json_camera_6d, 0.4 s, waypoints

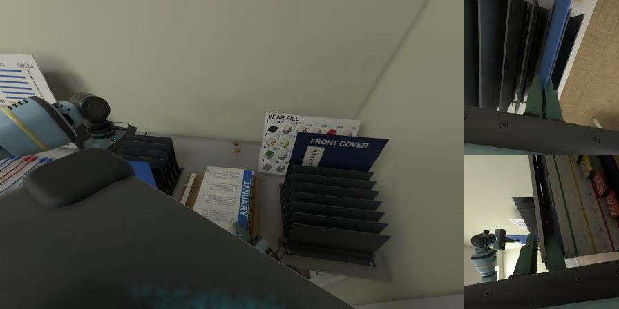R 16 253 574, -67 -49 56, 8 70 71, 13. L -399 35 583, -2 81 58, -13 58 -81, 1. Base. Head 30 45. Camera 681, 0 -71 -71
{"right": {"position": [0.016, 0.253, 0.574], "rotation": [0.738, -0.521, 0.428, 0.083, 0.699, 0.710], "gripper": 0.013}, "left": {"position": [-0.399, 0.035, 0.583], "rotation": [0.992, 0.092, -0.090, -0.127, 0.577, -0.807], "gripper": 0.001}, "base": [0.000, 0.000, 0.000], "head": [0.524, 0.787]}

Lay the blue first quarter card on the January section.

{"right": {"position": [0.029, 0.271, 0.528], "rotation": [0.737, -0.521, 0.430, 0.084, 0.702, 0.707], "gripper": 0.030}, "left": {"position": [-0.307, 0.005, 0.545], "rotation": [0.992, 0.098, -0.083, -0.125, 0.582, -0.804], "gripper": 0.000}, "base": [0.000, 0.000, -0.001], "head": [0.524, 0.786]}
